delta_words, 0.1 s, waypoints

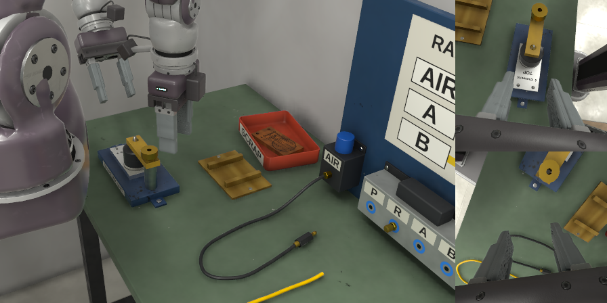R -69 475 762, 0 100 0, 31 0 95, 52. L -200 501 953, 31 79 -53, -86 0 -50, 45. Base. Camera 1424, 2 55 83, 100 -3 0

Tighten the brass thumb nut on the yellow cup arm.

done
